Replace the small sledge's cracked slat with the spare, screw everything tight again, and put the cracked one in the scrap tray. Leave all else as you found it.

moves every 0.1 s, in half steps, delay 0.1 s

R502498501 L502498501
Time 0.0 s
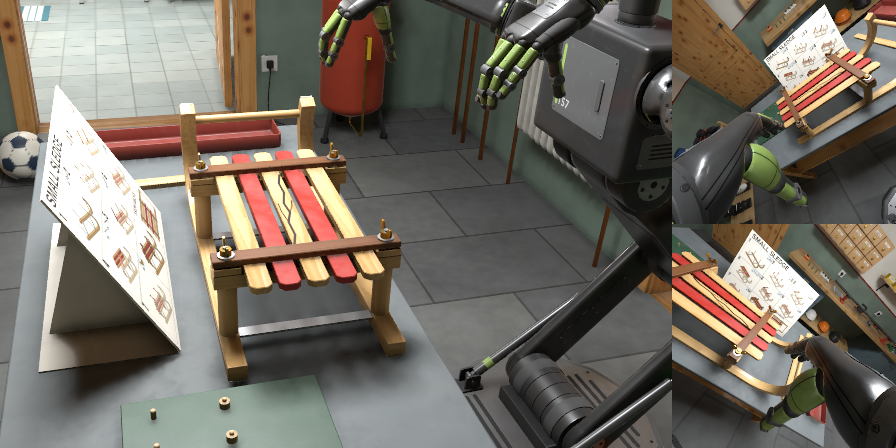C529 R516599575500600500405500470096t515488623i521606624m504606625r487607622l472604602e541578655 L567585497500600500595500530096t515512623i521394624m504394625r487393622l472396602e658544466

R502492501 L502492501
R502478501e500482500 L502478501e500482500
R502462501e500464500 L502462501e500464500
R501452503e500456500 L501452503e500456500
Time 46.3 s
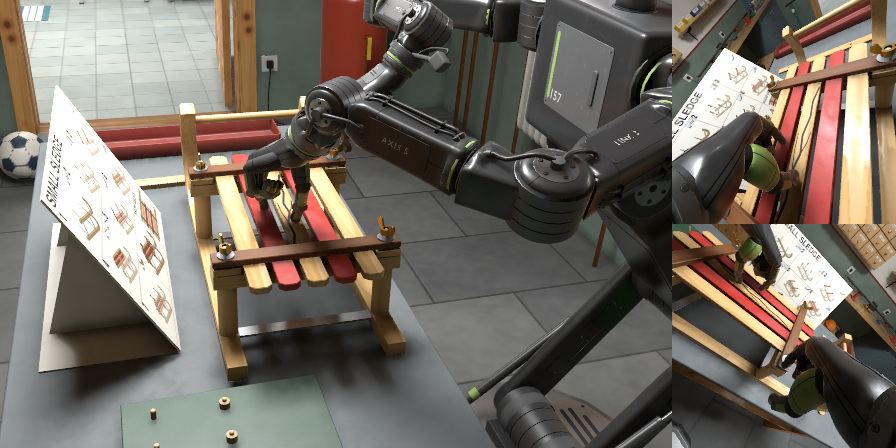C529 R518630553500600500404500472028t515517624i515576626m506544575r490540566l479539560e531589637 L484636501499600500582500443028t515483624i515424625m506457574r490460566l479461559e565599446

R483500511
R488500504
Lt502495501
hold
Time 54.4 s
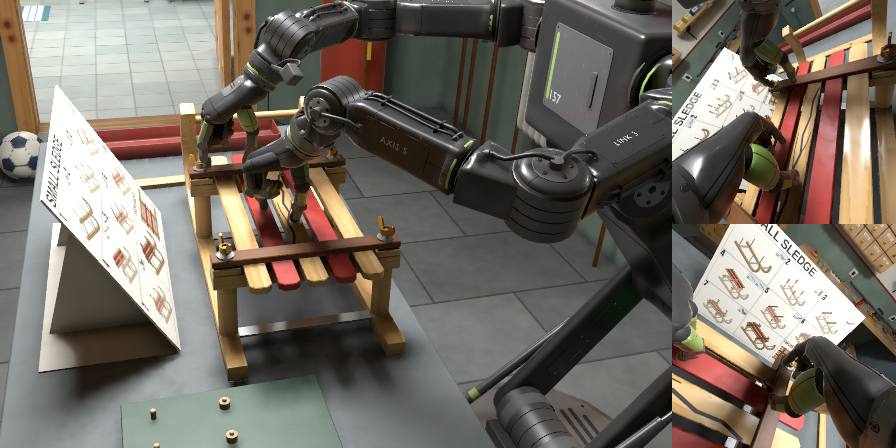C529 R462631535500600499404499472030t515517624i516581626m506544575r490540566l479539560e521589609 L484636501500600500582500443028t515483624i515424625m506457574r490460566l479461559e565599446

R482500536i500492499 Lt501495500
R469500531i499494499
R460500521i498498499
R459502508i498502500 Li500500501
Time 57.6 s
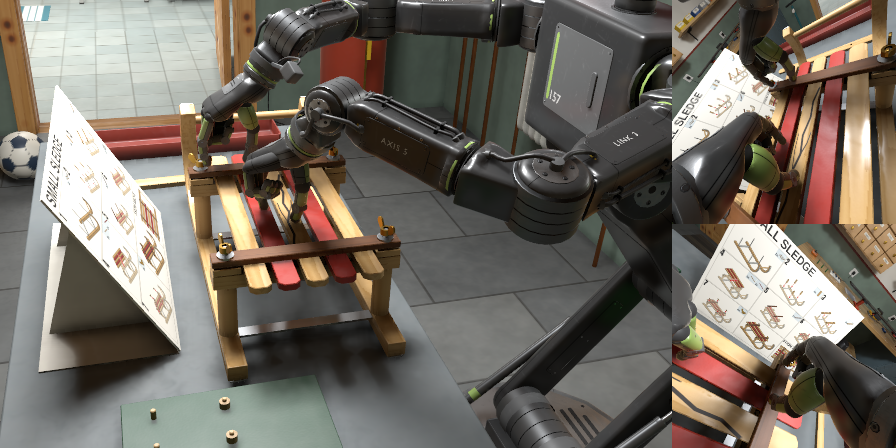C529 R462631536500600500404500472029t515517624i516580626m506544575r490540566l479539560e522589611 L484636501499600500582500443027t515482624i515424625m506457574r490460566l479461559e565599446

R478500535i500492499
R466500528
R459500517i499499500 Lt501496500
R458502503i498503500 Li500500501
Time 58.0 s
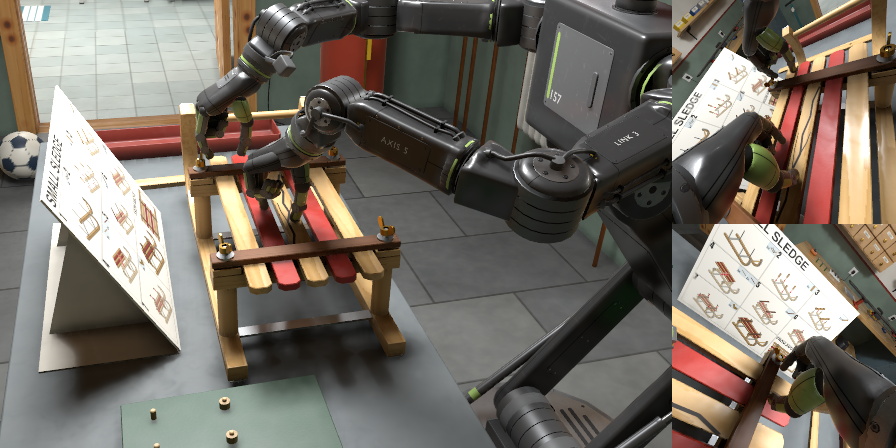C529 R457630540500600500404500472024t515517624i517568625m506544575r490540566l479539560e522589612 L484636501500600500582500443027t515481625i515423625m506457574r490460566l479461559e565599446

R463504490i498506500 Lt501497500
R472504479i498509501 Li500501501
R487504467i498509501
R504500461i499507501
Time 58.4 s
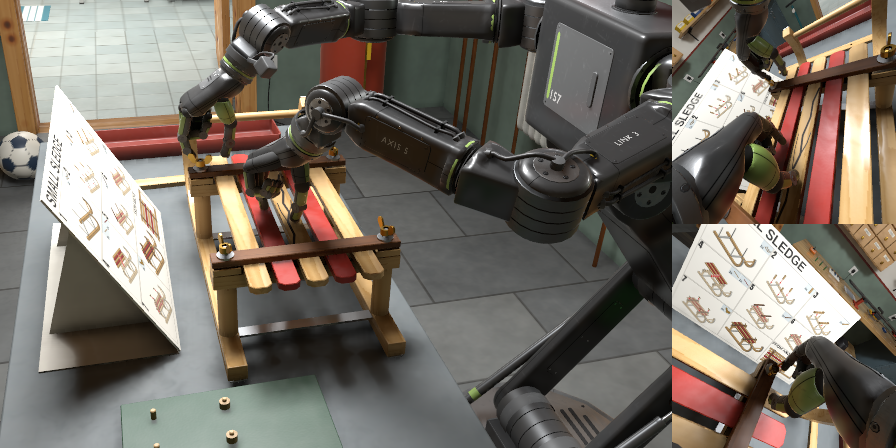C529 R452630538500600500404501473026t515518624i514573625m506544575r490540566l479539560e521589606 L484636501499600500582501443027t515483625i515425626m506457574r490460566l479461559e565599446

R519498467i500505500e499490487 Li500499500
R530498473 Li500498500
R535498488i501500500
R536500501i502497500 Li500498500
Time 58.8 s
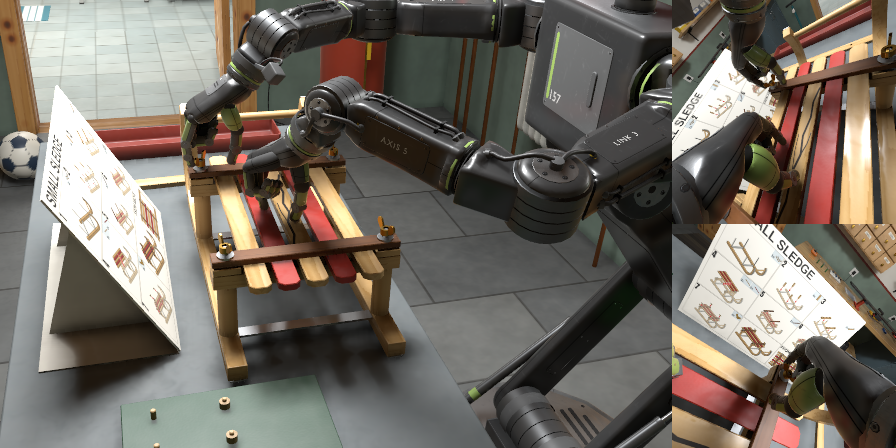C529 R456630532500600500404500473030t515517624i513582625m506544575r490540566l479539560e521588603 L483636501499600500582501443028t515483625i515425626m506457574r490460566l479461559e565599446

R530500516i502494500
R518500526i501495500
R503500531 Li500498500
R492500531 Lt501496500
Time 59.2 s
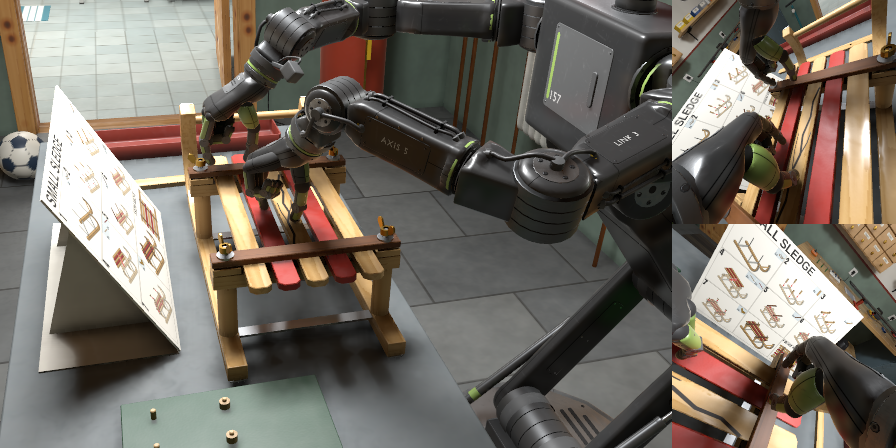C529 R462630536500600500404500473028t515517624i515577625m506544575r490540566l479539560e521588609 L484636501499600500582501443027t515482624i515424626m506457574r490460566l479461559e565599446

R486500525
R486500514 Li500499500
R489500506
R493500502
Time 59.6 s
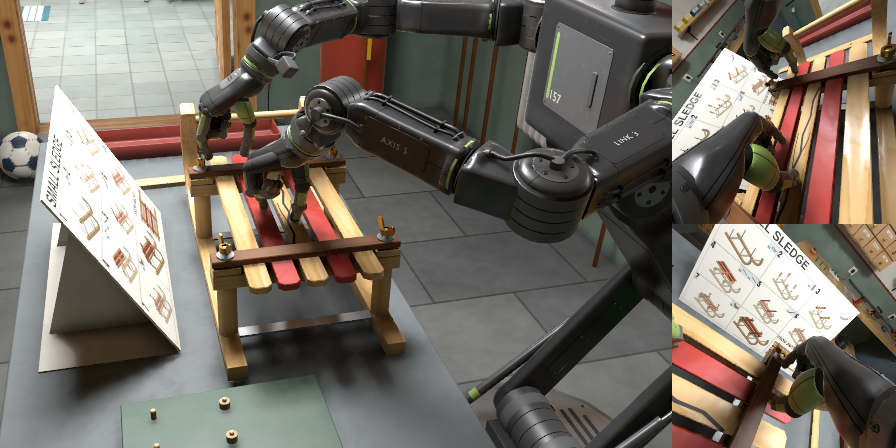C529 R460630540500600500404500473028t515517624i515576625m506544575r490540566l479539560e522589613 L484636501499600500582500443027t515482624i515424625m506457574r490460566l479461559e565599446

hold
hold
hold
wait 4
R493500502500498500500
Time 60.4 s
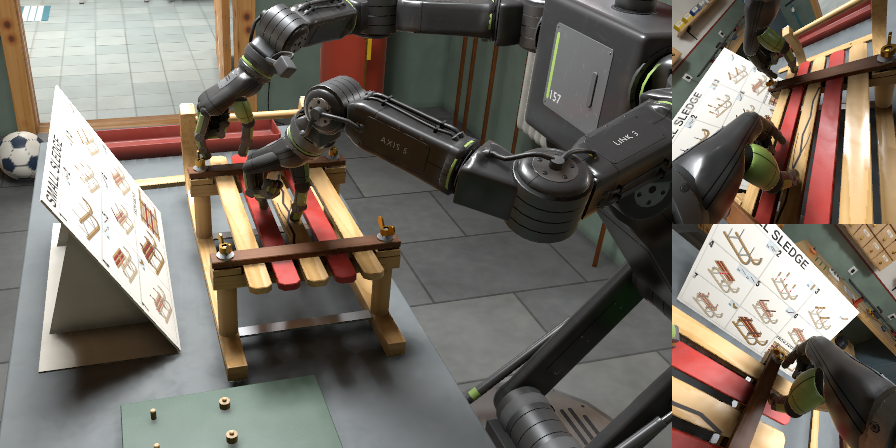C529 R459630540500600500404500473028t515517624i515576625m506544575r490540566l479539560e522589613 L484636501500600500582500443027t515482624i515424625m506457574r490460566l479461559e565599446

R485500505
R479500505 Li500500501
R476500502 Lt502497500
R475500493
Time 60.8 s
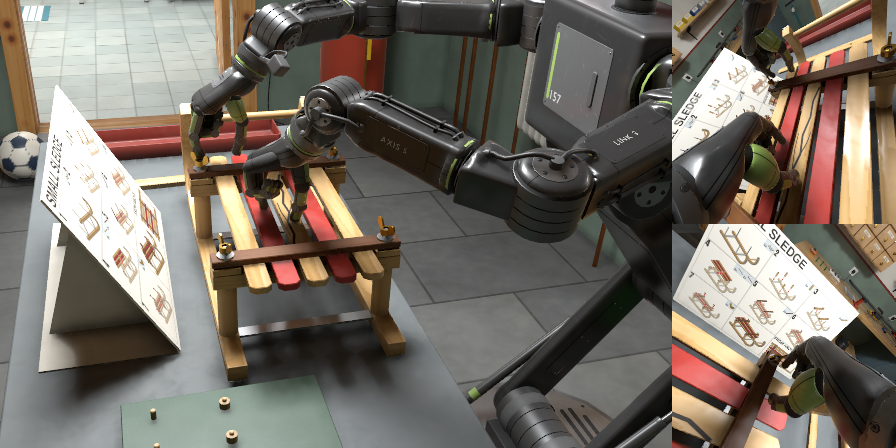C529 R456630541500600500404500472028t515517624i515576625m506544575r490540566l479539560e522589612 L484636501499600500582500443027t515483624i515424625m506457574r490460566l479461559e565599446

R474500484
R481500476
R494500472
R504500474 Li500498500
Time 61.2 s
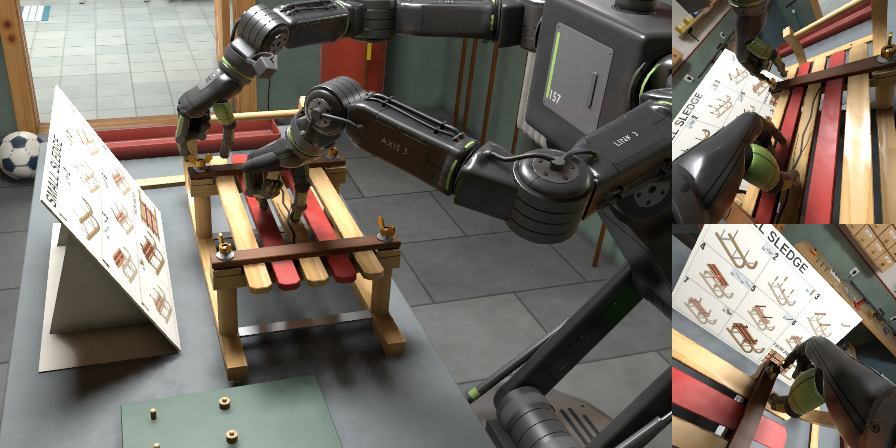C529 R452630537500600500404500472028t515517624i515576625m506544575r490540566l479539560e521589606 L483636501499600500582501443028t515483624i515425626m506457574r490460566l479461559e565599446

R508500479 Lt501495500
R510500485
R512500492
R508500497
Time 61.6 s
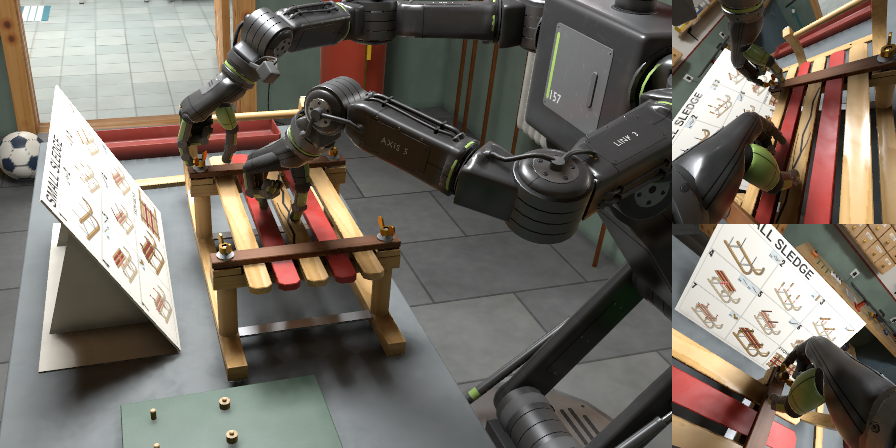C529 R454630532500600500404500472028t515517624i515576625m506544575r490540566l479539560e521589603 L484636501499600500582501443028t515483624i515424625m506457574r490460566l479461559e565599446

hold
hold
R492500503
R488496508
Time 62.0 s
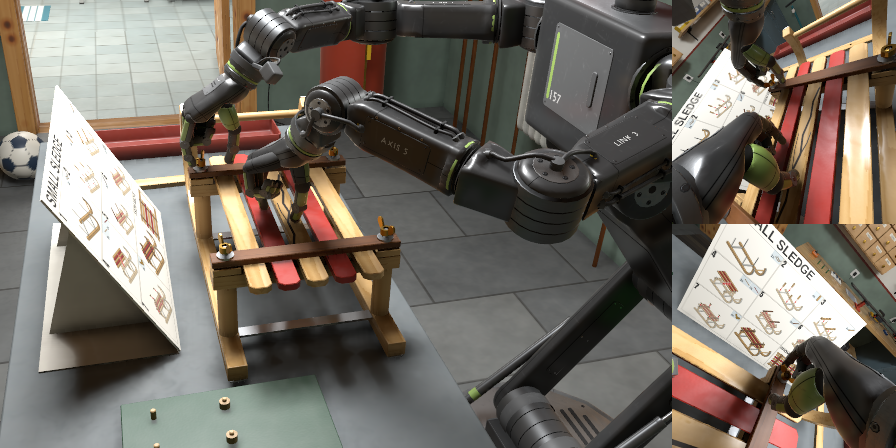C529 R454630533500600500404500472028t515517624i515576625m506544575r490540566l479539560e521589603 L484636501499600500582501443028t515483624i515424625m506457574r490460566l479461559e565599446

R490490509
R493484506e499484502 L503534497
R497476501 L503516497
R500470500 L503492497
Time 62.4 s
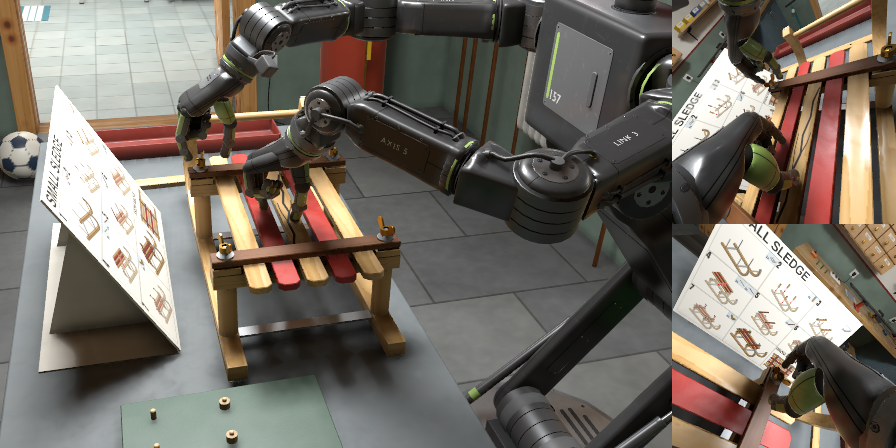C529 R452628534500600500404500472028t515517624i515576625m506544575r490540566l479539560e521587603 L484636501499600500582500443027t515482624i515424625m506457574r490460566l479461559e565599446

R500478500500496500500 L500464494500498500500
R502486501500490500500 L498438489502494501500t500501500
R504490501500486500500 L492440471500486500500t499503500i500501500
R502494501499484502500 L481456450499476502500t499504500
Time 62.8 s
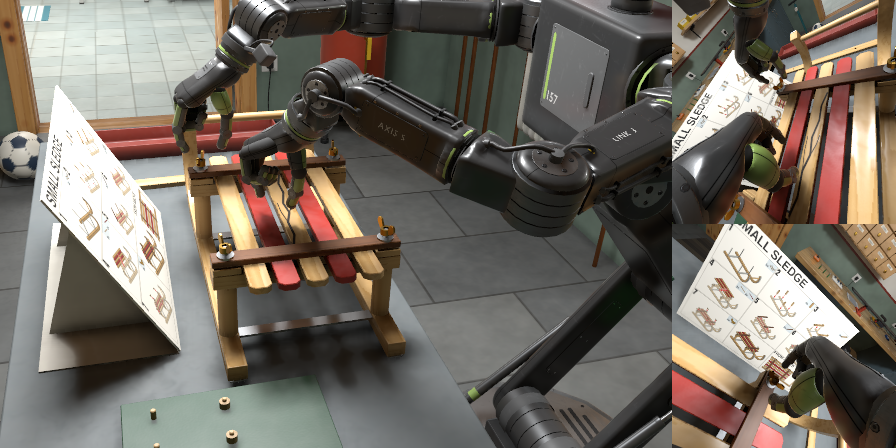C529 R452624534500600500406501466028t515517624i515576625m506544575r490540566l479539560e521585604 L482627497500600500585500447025t516480624i515423626m506457574r490460566l479461559e565594445

R498498499499482502500 L471478435499470502500
R496500499500482500500 L467492430500468500500e501484496
R496500499500482500500 L465496429500466500500
R500498500498484499500 L466496431500468500500
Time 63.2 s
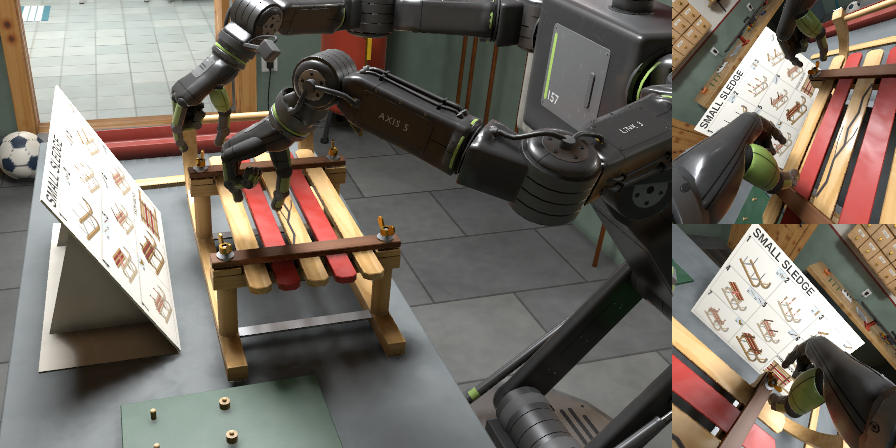C529 R451624534500600500411500455028t515517624i515576625m506544575r490540566l479539560e521586604 L476624484500600500594500466028t515483624i515423626m506457574r490460566l479461559e566591444

R499496502498484499500 L472498438498472499500
R499496502500484500500 L477496448499474502500
R500498500500486500500 L481498461499480502500
R500498500500488500500 L487498472500486500500
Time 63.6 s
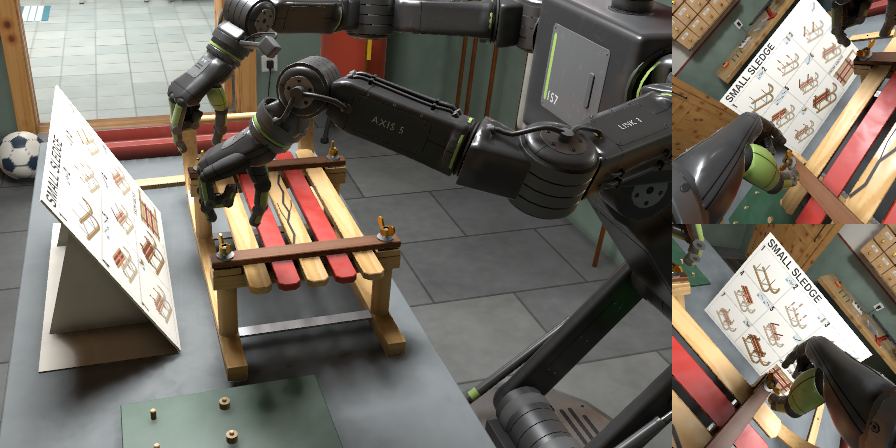C529 R450624534500600500418500443028t515517624i515576625m506544575r490540566l479539560e521587604 L469623470500600500599500489028t515483624i515423626m506457574r490460566l479461559e565589445

L495498485
hold
hold
hold
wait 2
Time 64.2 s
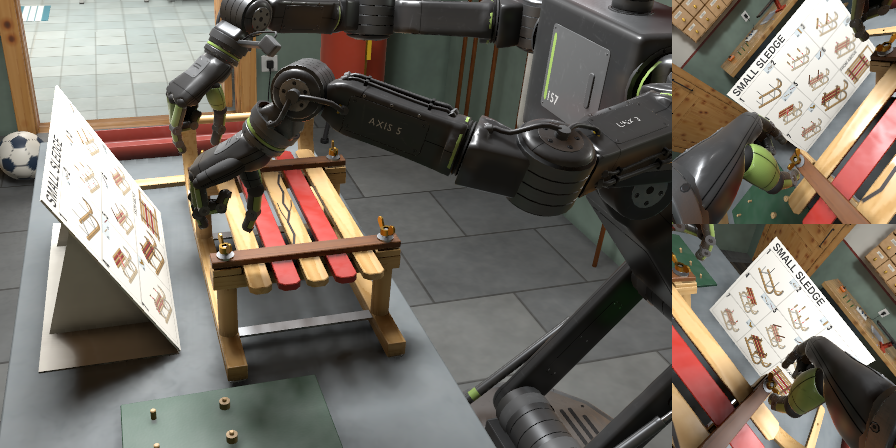C529 R450624533500600500419500441028t515517624i515576625m506544575r490540566l479539560e521587603 L468623468500600500600500491028t515483624i515423626m506457574r490460566l479461559e564589445

R506498502
R507496503
hold
hold
hold
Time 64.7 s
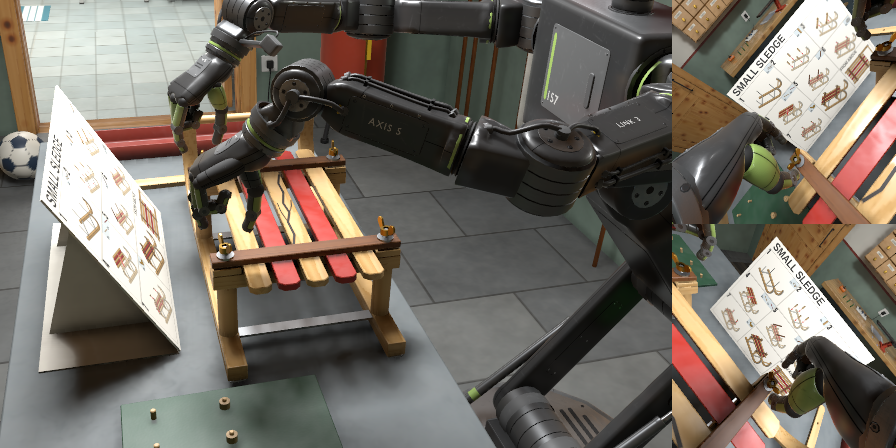C529 R450623534500600500419500441028t515517624i515576625m506544575r490540566l479539560e521587604 L468623468500600500600500491028t515483624i515423626m506457574r490460566l479461559e564589445

Li500499500
Lt500506501i500493501
Lt500516502i500482501
Lt500524500i500476499
Lt500522497i500480497
hold
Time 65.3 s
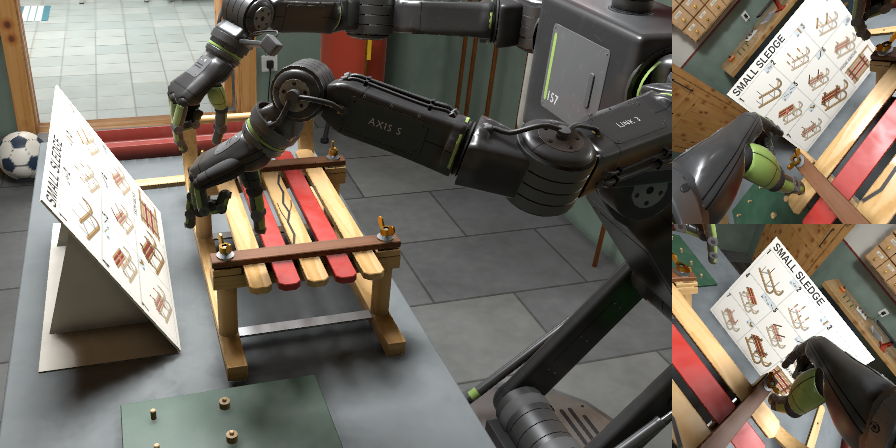C529 R450623534500600500419500441028t515517624i515576625m506544575r490540566l479539560e521587604 L468623468500600500600500491059t515503626i515401626m506457574r490460566l479461559e564589445

Lt500506498
hold
hold
hold
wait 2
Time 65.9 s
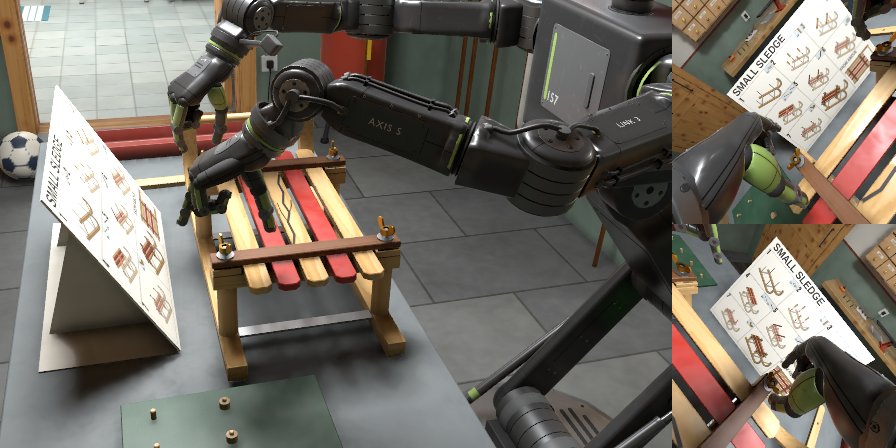C529 R450623534500600500419500441028t515517624i515576625m506544575r490540566l479539560e521587604 L468623468500600500600500491071t515512623i515395624m506457574r490460566l479461559e564589445

Rt500499500i500502500
Rt500491501i500511501
Rt500481501i500520501
Rt500475499i500521499
Rt500480497i500517497
hold
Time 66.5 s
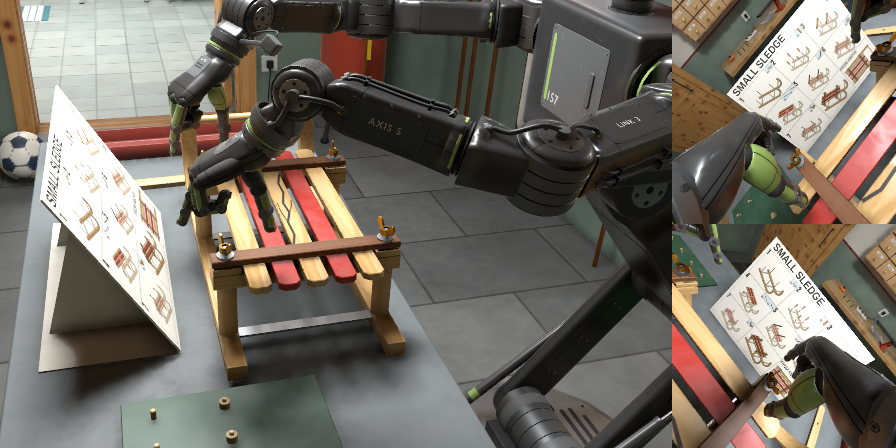C529 R450623534500600500419500441061t515495625i515599626m506544575r490540566l479539560e521587604 L468623468500600500600500491071t515512623i515395624m506457574r490460566l479461559e564589445

hold
Rt500498500
hold
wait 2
Rt500509502i500493502 Lt500492501i500504501
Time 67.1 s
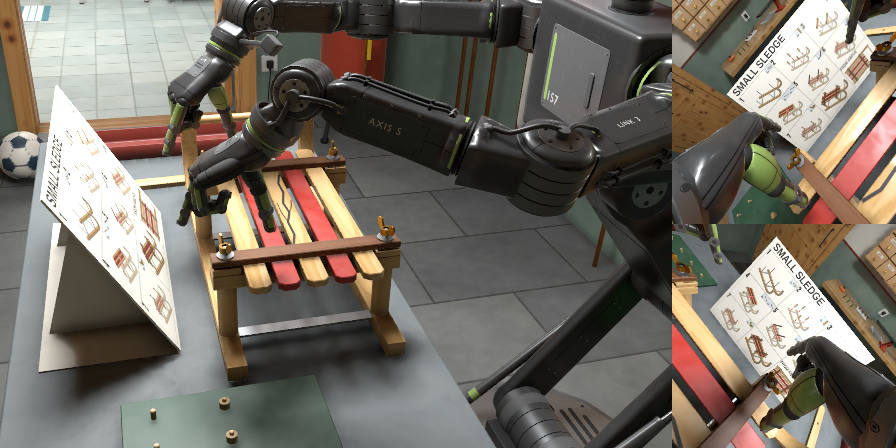C529 R450623534500600500419500441072t515488623i515605624m506544575r490540566l479539560e521587604 L468623468500600500600500491071t515512623i515395624m506457574r490460566l479461559e564589445

Rt500516501i500483499 Lt500484501i500511502
Rt500515499i500484497 Lt500484497i500513501
Rt500511495i500488492 Lt500487491i500513495
Rt500510489i501488484 Lt501487484i500511490
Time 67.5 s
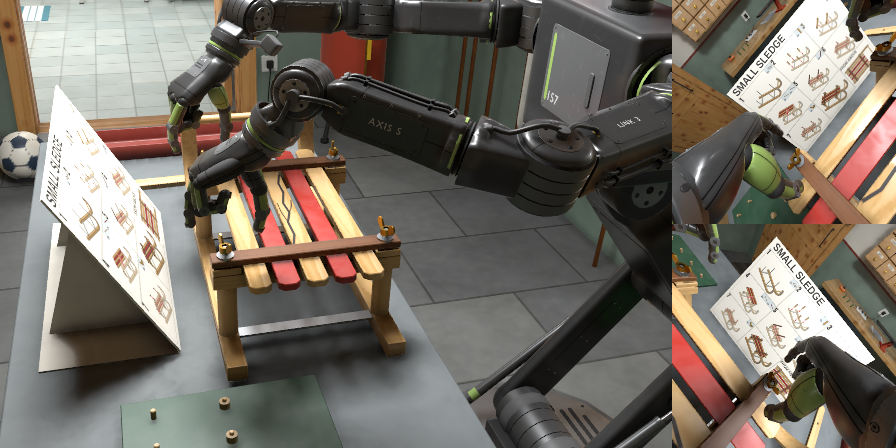C529 R450623534500600500419500441047t515504623i515587622m506544575r490540566l479539560e521587604 L468623468500600500600500491048t515495622i515408625m506457574r490460566l479461559e564589445

Rt501510485i502489487 Lt501490486i501512483
Rt501510487i502491492 Lt501488491i501510487
Rt501512493i501492498 Lt500490497i501510493
Rt500505497i500497498m500500499r500500499l500500499 Lt500497499i500499501
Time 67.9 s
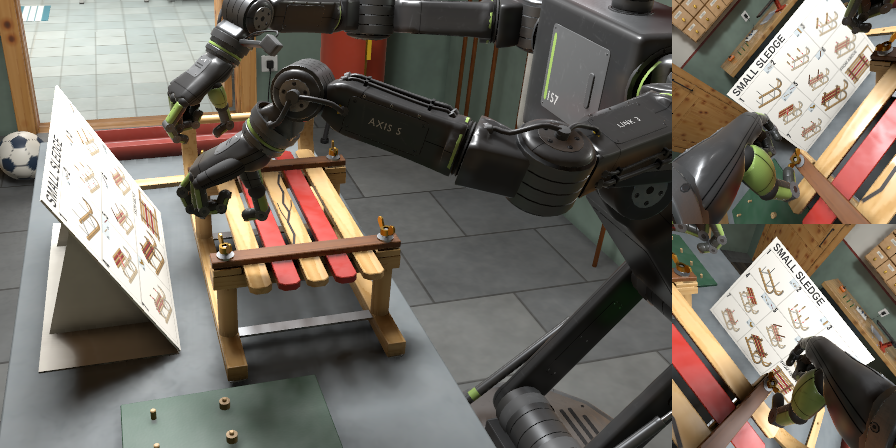C529 R450623534500600500419500441026t516517608i517574608m506544575r490540566l479539560e521587604 L468623468500600500600500491025t517480607i516424608m506457574r490460566l479461559e564589445

Rt500502499i500497500r499500500l501500500 Lt501492498i501505498m500500498r500500498l500500499
Rt500501500r500500501 Lt501500500i501505499m500499500r500500499l501500500
Rr500500501 Lt500500501m500500501r500500501
Rt500502500i500498500m500500501 Lt499501500i500502500m500500501r500500501
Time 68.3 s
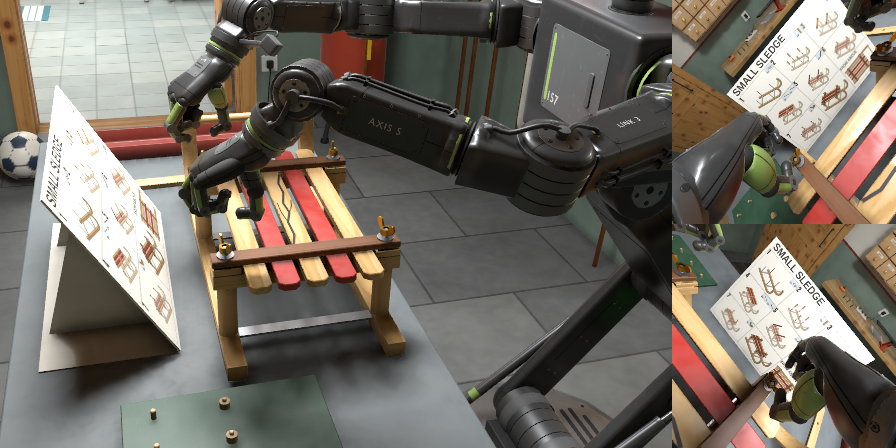C529 R450623534500600500419500441019t517522607i517569608m506544574r490540567l479539560e521587604 L468623468500600500600500491018t517476606i517430607m506456574r490460566l479461559e564589445

Rt501509498i502491497m500500498r500500498l500500498 Lt500491497i501509497m500500498r500499498l500500498
R502498501t501502500i500501500m500500501r500500499l499500500 L502498501t500500499i500502500m500500499r500500499l499500500
R500504504i499503500m500500501 L501504496t500502501i499498501m500500501r500500501l500500501
R496508509t500497501r500500501l500500501 L502510490i499495502
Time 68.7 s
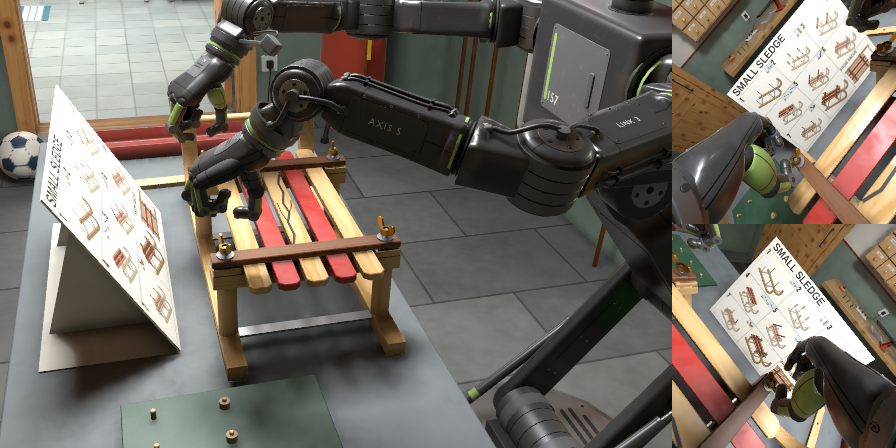C529 R450624534500600500419500441013t517527606i518566607m506544574r490540565l478539559e521587604 L468624468500600500600500491012t517472605i518435606m506456573r490460565l478461559e564589445

R494510511 L501510487m500500501r500500501
R496510509 L501508492
R500506504 L501504496
hold
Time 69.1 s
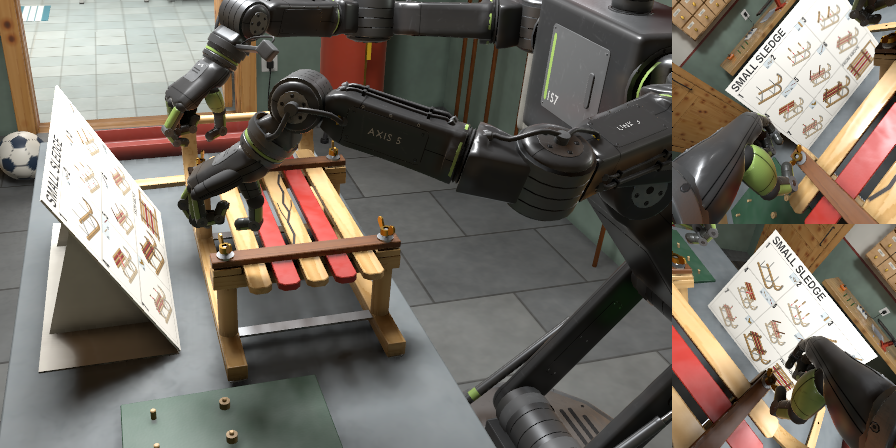C529 R448626536500600500419500441017t517525607i517569607m506544575r490540566l478539560e521588605 L468626466500600500600500491017t517475606i517431608m506456574r490460566l479461560e565590445

hold
hold
Ri500500501
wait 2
R503506497500510500500 L502510507500494500500
R505516493500522500500 L502524511500490500500
R505526493500522500500 L503530510499492502500
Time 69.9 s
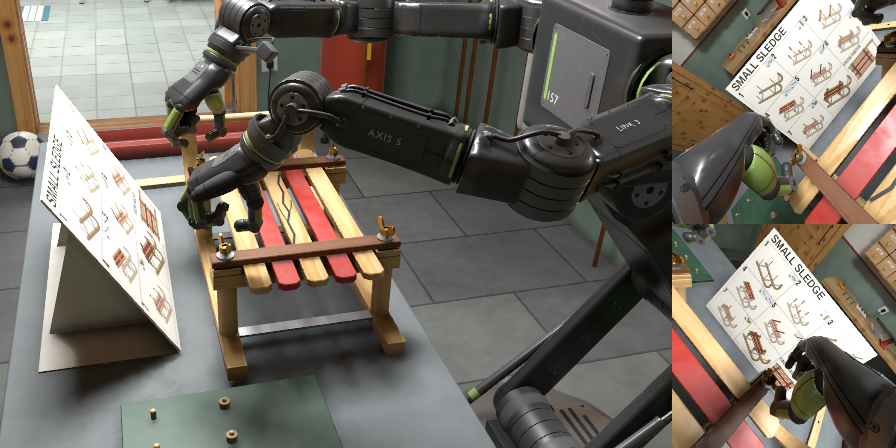C529 R449627535500600500417500444017t517525607i517569608m506544575r490540566l478539560e521589604 L467627466500600500600500493017t517475606i517431608m506456574r490460566l479461560e565591445

R503532497500516500500e499508491 L502530505
R503532499502508501500 L503526503500498500500
R502524501 L503520503
R504512501 L504510501
